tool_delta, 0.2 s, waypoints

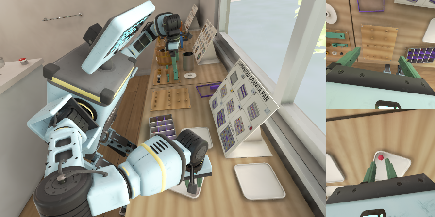R 29 594 326, 0 100 1, -99 0 -11, 27. L 21 402 944, 1 100 0, -16 0 -99, 110. Base. Camera 659, -8 60 79, 99 13 0

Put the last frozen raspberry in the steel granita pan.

R500500500500500500500 L500500500 B500500500
